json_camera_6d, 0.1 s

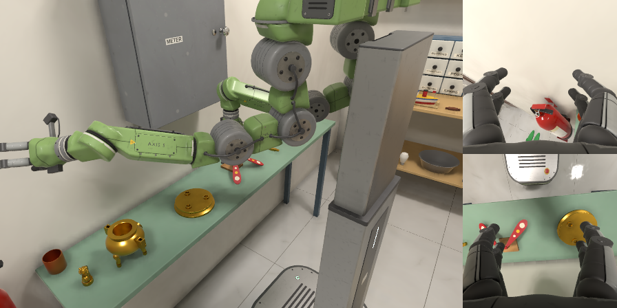R 5 -10 1183, 4 87 50, -68 39 -62, 126, tips 18 -74 147, 18 74 147, -18 74 147, -18 -74 147. L -529 15 723, -96 17 24, 25 6 97, 106, tips 18 61 147, 18 -61 147, -18 -61 147, -18 61 147. Base. Camera 788, -4 -87 -50
{"right": {"position": [0.005, -0.010, 1.183], "rotation": [0.733, 0.311, -0.604, -0.678, 0.389, -0.623], "gripper": 0.126, "thumb": [0.018, -0.074, 0.147], "index": [0.018, 0.074, 0.147], "middle": [-0.018, 0.074, 0.147], "ring": [-0.018, -0.074, 0.147]}, "left": {"position": [-0.529, 0.015, 0.723], "rotation": [-0.152, -0.984, 0.095, 0.249, 0.055, 0.967], "gripper": 0.106, "thumb": [0.018, 0.061, 0.147], "index": [0.018, -0.061, 0.147], "middle": [-0.018, -0.061, 0.147], "ring": [-0.018, 0.061, 0.147]}, "base": [0.000, 0.000, 0.000]}

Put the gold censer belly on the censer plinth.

{"right": {"position": [0.005, -0.010, 1.183], "rotation": [0.733, 0.312, -0.604, -0.679, 0.388, -0.624], "gripper": 0.126, "thumb": [0.018, -0.074, 0.147], "index": [0.018, 0.074, 0.147], "middle": [-0.018, 0.074, 0.147], "ring": [-0.018, -0.074, 0.147]}, "left": {"position": [-0.519, 0.049, 0.781], "rotation": [-0.203, -0.925, 0.321, 0.441, 0.206, 0.873], "gripper": 0.105, "thumb": [0.018, 0.061, 0.146], "index": [0.018, -0.061, 0.147], "middle": [-0.018, -0.061, 0.147], "ring": [-0.018, 0.061, 0.146]}, "base": [0.000, 0.000, 0.000]}
